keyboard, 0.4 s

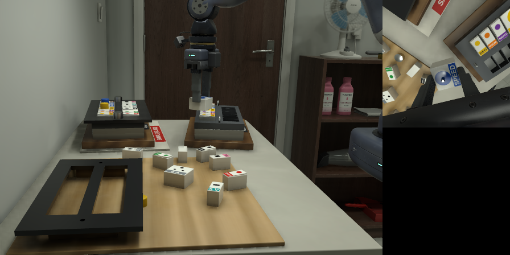R 30 158 1014, 0 100 -1, 46 0 89, 44. Base. Camera 308, 1 23 97, 100 -2 0

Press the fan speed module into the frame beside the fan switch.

> d13 f1 w106 e28 x10
